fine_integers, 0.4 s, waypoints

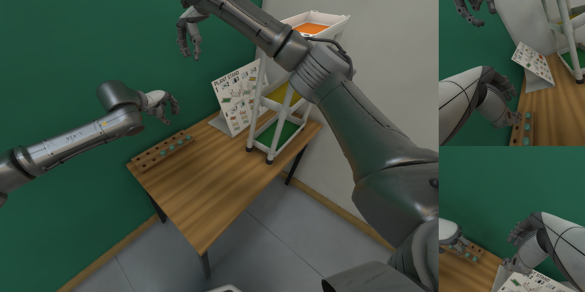R 802 -101 445, 0 -1 -100, 89 46 -1, 33, tips 15 26 134, 25 75 135, 6 76 135, -11 43 71. L 733 4 254, 18 -25 -95, -79 54 -29, 33, tips 15 -26 134, 26 -75 135, 7 -75 136, -11 -44 71. Base. Head -15 45. Camera 135 -21 674, 68 -18 -71, -26 -97 0
80165,-10139,44458,16287,26792,-169,3324,1457,2600,13368,2521,7510,13502,647,7579,13500,-1079,4336,7122,73329,403,25352,-14003,27238,-4804,3310,1452,-2590,13401,2606,-7505,13543,709,-7534,13574,-1068,-4373,7114,0,0,0,-2627,7864

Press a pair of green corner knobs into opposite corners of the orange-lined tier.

81691,-4611,30548,15151,27435,-85,3328,1437,2590,13368,2519,7514,13500,644,7583,13497,-1081,4335,7131,76907,6751,11888,-19036,24856,-1075,3316,1444,-2651,13400,2604,-7470,13540,634,-7497,13571,-1069,-4320,7058,11,-9,1,-2623,7871
